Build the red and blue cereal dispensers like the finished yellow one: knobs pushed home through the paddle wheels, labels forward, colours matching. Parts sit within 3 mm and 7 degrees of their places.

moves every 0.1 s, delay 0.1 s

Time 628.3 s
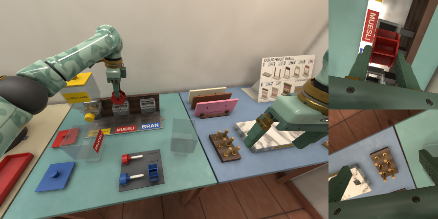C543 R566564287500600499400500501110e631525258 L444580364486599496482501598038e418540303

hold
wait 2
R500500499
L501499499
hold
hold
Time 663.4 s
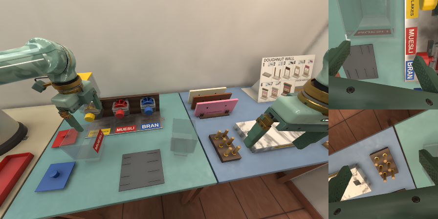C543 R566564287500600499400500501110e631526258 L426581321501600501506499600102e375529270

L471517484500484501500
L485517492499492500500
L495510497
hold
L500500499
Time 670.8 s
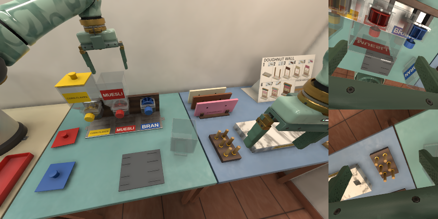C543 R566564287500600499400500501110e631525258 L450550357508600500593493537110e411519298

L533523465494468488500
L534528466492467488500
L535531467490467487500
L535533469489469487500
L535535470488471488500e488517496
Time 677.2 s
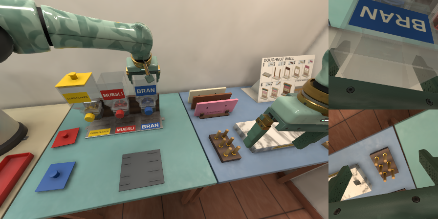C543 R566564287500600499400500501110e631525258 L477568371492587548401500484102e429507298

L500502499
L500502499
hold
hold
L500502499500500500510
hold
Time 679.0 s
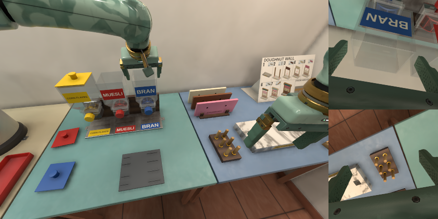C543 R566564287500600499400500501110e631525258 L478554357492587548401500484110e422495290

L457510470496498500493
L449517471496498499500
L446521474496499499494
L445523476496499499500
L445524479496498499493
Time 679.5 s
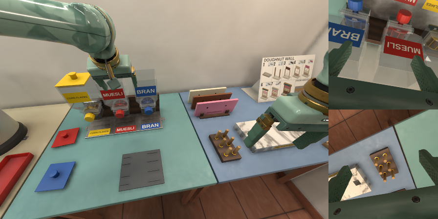C543 R566564287500600499400500501110e631525258 L453561342493590543402501482097e395500278

L443526481495498500500e453533475
L443526483495498500493
L443527486496498500500e460541470
L443527488496498500494e466542469
L442528489496498500500e473536467
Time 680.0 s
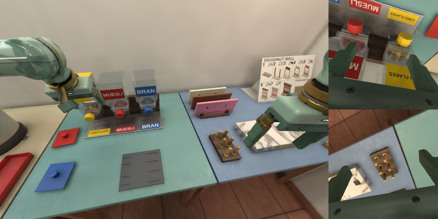C543 R566564287500600499400500501110e631526258 L423575333493593536402501479077e373520262

L443528492496498500493
L444529495496498500500
L445530497496498500492
L445531500496498500500
L448533503496498500494
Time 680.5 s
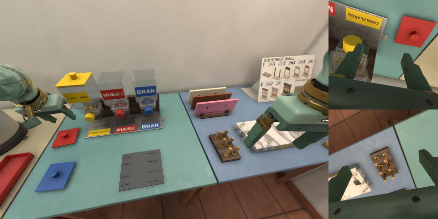C543 R566564287500600500400500501110e631525258 L392592330493595529403500476062e365534248

L454537507497499500500
L460539510498499500494
L474532509499499500500
L489523507
L497511504
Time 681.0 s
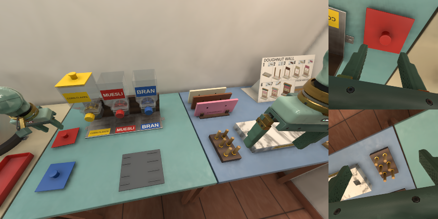C543 R566564287500600500400500501110e631525258 L371611334494597524403500474050e366537252

L500503501
hold
hold
L499507502
L499515504
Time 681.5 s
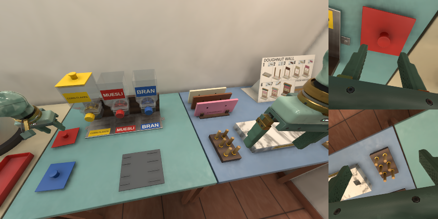C543 R566564287500600500400500501110e631525258 L371614335493597524404500474050e366537254

L498525506500499500500e505508514
L498532507e506512516
L498528506500500500500e506511515
L499519504
L500510502
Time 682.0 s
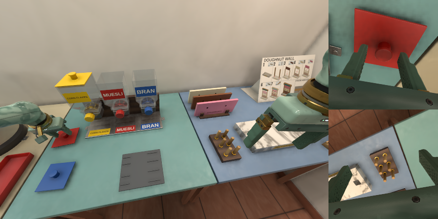C543 R566564287500600499400500501110e631525258 L370628338493597524404500473050e369542261

L499505501
hold
hold
L501499499500500500471
hold
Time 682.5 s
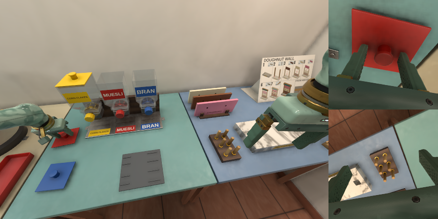C543 R566564287500600499400500501110e631526258 L369629338493597524404500473050e370542262

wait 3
L500500500500500500494
hold
hold
L501491499
L503480497
L510467489
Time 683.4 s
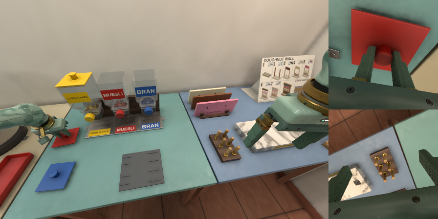C543 R566564287500600499400500501110e631526258 L370627338493597524404500473027e369541259

L520457481
L526452478
L530452477499501500500
L533451479
L535451481499501500500
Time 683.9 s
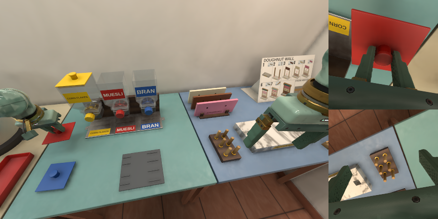C543 R566564287500600499400500501110e631526258 L381606329493597524404499474027e365538248

L536452483499502499500
L537451486
L538451490500502500500
L540451495e508476519
L541452501499502500500e513468526
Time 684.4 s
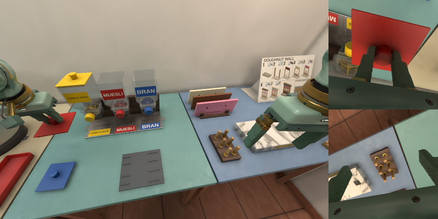C543 R566565287500600499400500501110e631525258 L403576321494597525403500477027e366531250

L542454506
L542457515499502500500
L542459523500503499500
L539465531
L536471539501502500500
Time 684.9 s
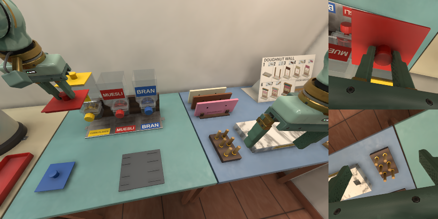C543 R566564287500600500400500501110e631525258 L425552329495597524402500480027e380511268

L532479547501502500500
L529487552501502500500
L523496555
L517504553
L510511538
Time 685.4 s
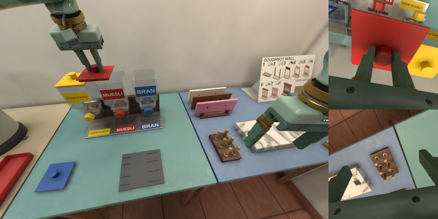C543 R566564287500600500400500501110e631525258 L441544356495597523401499483027e403507288

L504513522
L500508509
hold
L499500500
hold
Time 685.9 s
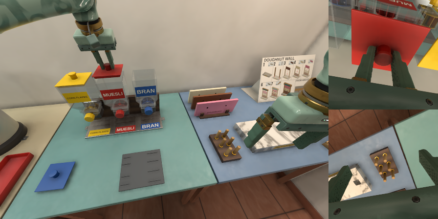C543 R566564287500600500400500501110e631525258 L443548365495597524401500483027e407510292

L499501500
L499504499500501500500
L499507499
L500508500
L500508500
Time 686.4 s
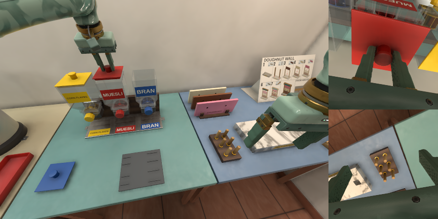C543 R566564287500600499400500501110e631525258 L443551365496597524401500484027e406511292

L500508499
L500507499
L500506499
L499505499
L499503500
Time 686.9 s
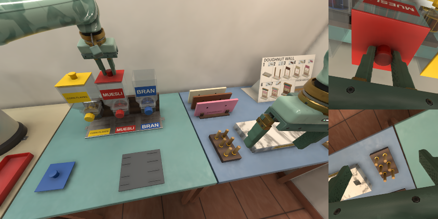C543 R566564287500600499400500501110e631525258 L443555365496597525401500484027e405513292

L500502500500500500500
L500502500
hold
L500502500500500500517
hold
hold
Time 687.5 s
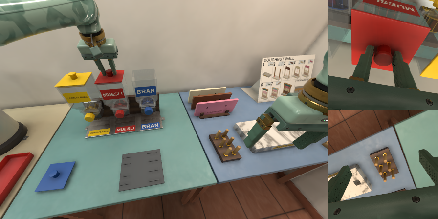C543 R566564287500600499400500501110e631525258 L443555365496597525401500484044e405513292

hold
hold
hold
hold
L500490500
L499480498
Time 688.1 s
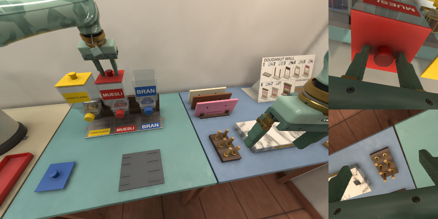C543 R566564287500600499400500501110e631525258 L443555365496597525401500484044e405512292

L497475492
L492478485
L483492471
L476509458
L472521453499501500500
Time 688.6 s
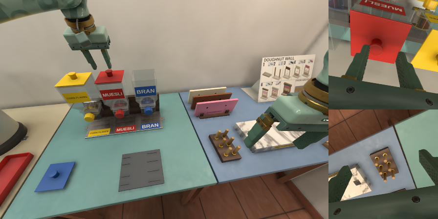C543 R566564287500600499400500501110e631525258 L437547355496597525401500484044e394509283

L471528453499501499503
L471533453499501499500
L471535454499501500500
L471536455499501500500
L471537456
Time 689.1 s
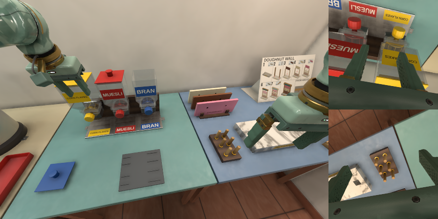C543 R566564287500600499400500501110e631525258 L423562332497597526401500486047e376519267

L471538457499501500500
L471538458
L471538460499501500500
L470540460499501500503
L470541461
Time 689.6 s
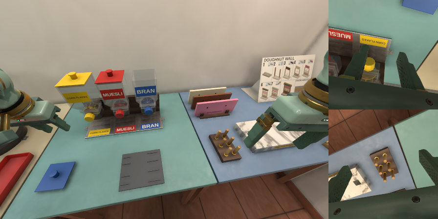C543 R566564287500600499400500501110e631525258 L406585307498597525401501488047e362541234

L471541463e503527443
L472541467500501501500e507525446
L474541472e510521453
L481534481e509515471
L490523491e505508487
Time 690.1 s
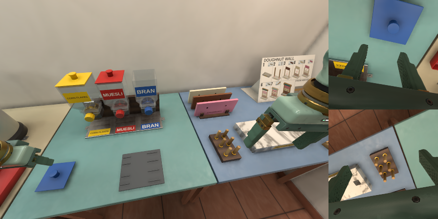C543 R566564287500600499400500501110e631525258 L391608289497597525401500489050e366553208

L496511497e502503497
L499503499
hold
hold
L500507501
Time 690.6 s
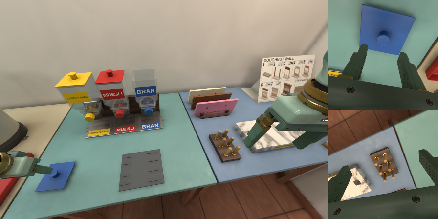C543 R566564287500600499400500501110e631525258 L389613288497597525401500489050e366554207

L500516503
L500526505e495489515
L500531507e492481522
L500527506e494485523
L500519504e497492518
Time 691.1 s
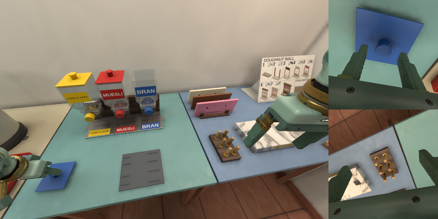C543 R566564287500600499400500501110e631525258 L389626291497597525401499489050e364548215

L500511502500500499500e498494512
L500505501
L500501500500500500500
hold
hold
L500500500500500500471
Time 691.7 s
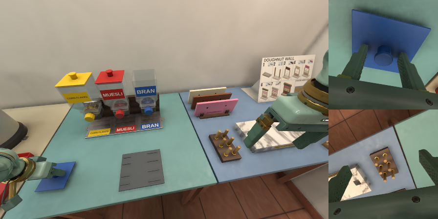C543 R566564287500600499400500501110e631525258 L389629292497597524401500489050e363546218

hold
hold
hold
hold
hold
L501489500
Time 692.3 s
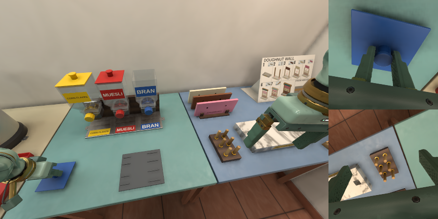C543 R566564287500600499400500501110e631525258 L389630292497597524401500489027e363546219

L502476501e500495494
L509461503
L518449507
L526446512
L531446516
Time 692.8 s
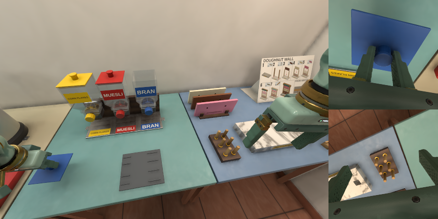C543 R566565288500600499400500501110e631526259 L394611295497597525401500488027e363545218

L535449519
L538451521
L539453523500499500500
L540454525
L541457527
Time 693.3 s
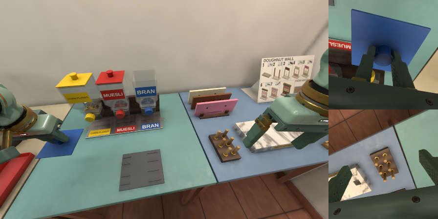C543 R566565288500600499400500501110e631526258 L414584306497597524401500487027e363538240

L541458529
Re500500499 L541460531e528468551
L541462532500499500500e533465546
L541464534
L541465536
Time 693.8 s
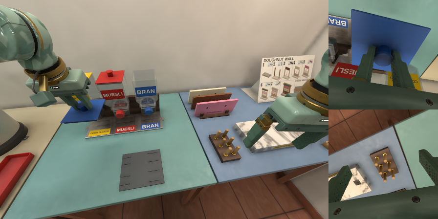C543 R566564287500600500400500501110e631525258 L439559325496597523401500486027e381518274

L541467538501499499500
L541470539
L540473542
L539476545502499500500
L538482548
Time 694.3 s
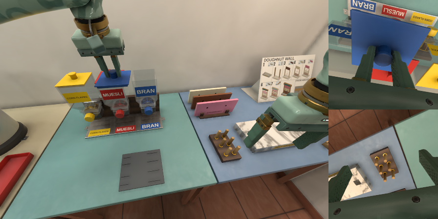C543 R566564287500600500400500501110e631525258 L461543347496597523401500485027e408507291

L537489549501499500500
L532502547
L525514541
L514521526
L504521512
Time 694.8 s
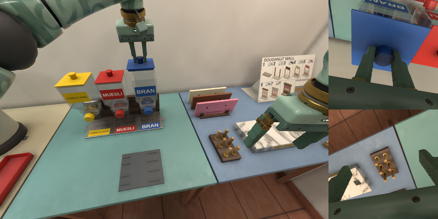C543 R566564287500600499400500501110e630525258 L477545369496597523401500484027e437511301

L499513504
hold
hold
hold
hold
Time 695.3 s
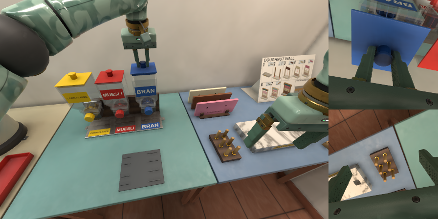C543 R566564287500600499400500501110e631525258 L477548370496597524401500484027e437513302

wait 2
L499499499
hold
L499499500
hold
L500500499
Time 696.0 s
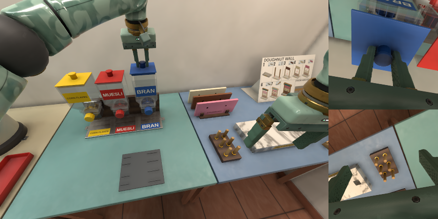C543 R566564287500600499400500501110e631525258 L477548371496597524401500484027e437513302

L500502499
L501506499501499500500
L501508499
L501508499
L500508499
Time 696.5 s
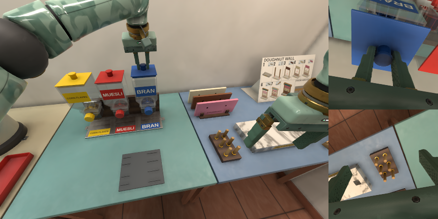C543 R566564287500600499400500501110e631525258 L477552370496597525401500483027e435515302

L499508499
L500507500
L500506500
L500503499
L500502499
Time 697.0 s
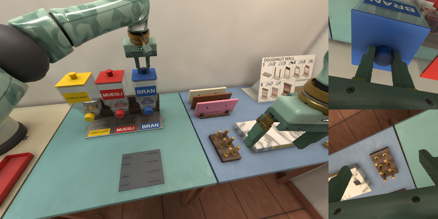C543 R566564287500600500400500501110e631525258 L477555370496597525401500483027e434517303

hold
hold
L500502499500500500517
hold
hold
hold
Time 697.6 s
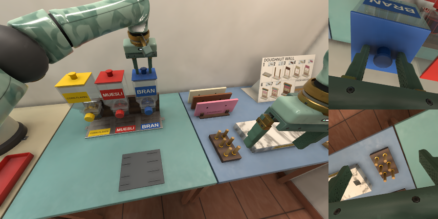C543 R566564287500600499400500501110e631525258 L477556370496597525401500483044e434517303

L500500500
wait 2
L500491500
L500483499
L500480493
L502482485
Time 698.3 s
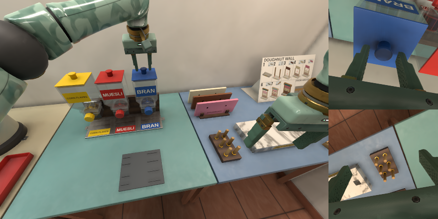C543 R566564287500600499400500501110e631525258 L477550369496597525401500483044e435514302

L504486470
L507490455
L508494446
L508497447
L506499459
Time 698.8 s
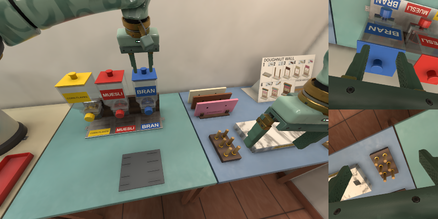C543 R566564287500600499400500501110e631525258 L481545347496597526401501483044e423505296

L504499474
L502500487
hold
hold
hold
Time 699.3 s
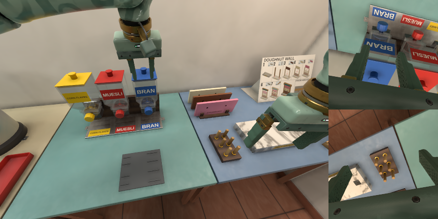C543 R566564287500600499400500501110e631525258 L483545340496597525401500483044e421503294

hold
hold
L501499500
hold
L501499499
hold
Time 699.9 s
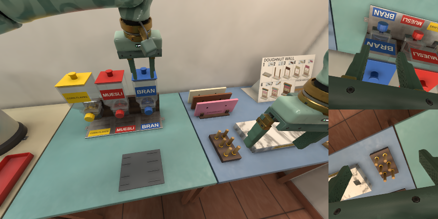C543 R566564287500600499400500501110e631525258 L483545340496597525401500483044e421503294

hold
hold
hold
hold
hold
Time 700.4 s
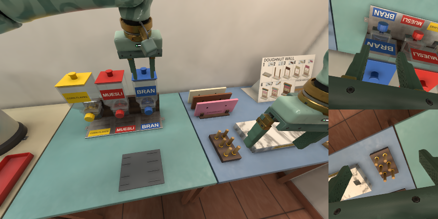C543 R566564287500600499400500501110e631525258 L483545340496597525401500483044e421503294

hold
hold
hold
hold
hold
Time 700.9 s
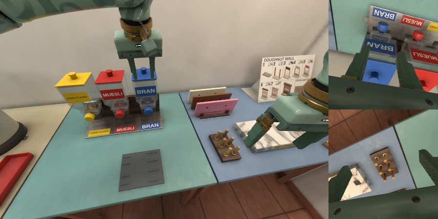C543 R566564287500600499400500501110e631525258 L483545340496597525401500483044e421503294

done
